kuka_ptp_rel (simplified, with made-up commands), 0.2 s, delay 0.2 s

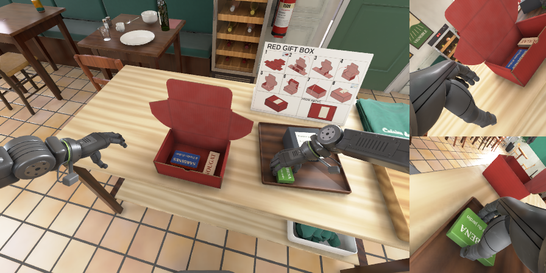R joints 74 57 -111 79 134 -48 -96, 469 -283 804, 0 0 -100, 1 100 0, 50, tips 14 5 105, 18 68 105, 3 68 105, -11 67 103, -23 67 92. L joints 62 86 -86 123 62 -21 14, 453 272 940, 20 -13 -97, -80 55 -24, 66, tips 13 0 104, 17 -78 105, 4 -79 105, -10 -79 102, -23 -80 90. Torso joints 752. Base. Head 0 50. Camera 130 0 1417, 64 0 -77, 0 -100 0

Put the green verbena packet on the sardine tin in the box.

R: PTP_REL {A1 6.32, A2 2.36, A3 -1.83, A4 4.01, A5 -0.67, A6 -2.45, A7 3.87}
R: GRIP(34.7)
L: PTP_REL {A1 0.01, A2 -0.05, A3 0.00, A4 -0.04, A5 0.01, A6 -0.02, A7 0.00}
L: GRIP(66.2)
